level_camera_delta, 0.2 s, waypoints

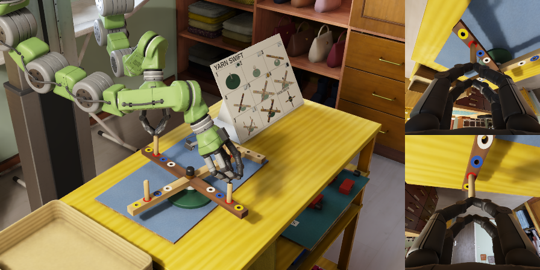R 87 824 1125, 51 82 -26, 46 0 89, 0, tips 18 -6 146, 18 6 146, -18 6 146, -18 -6 146. L -140 819 1350, 2 91 -42, 100 0 5, 0, tips 19 7 147, 18 -5 147, -18 -6 147, -18 6 147. Base. Camera 987, 0 53 85, 100 -1 0

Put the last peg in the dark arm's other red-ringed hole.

R500502500t500502499i500497499m500498499r500503499 L500503500t500497498i500505498m500506497r500493497 B500500500
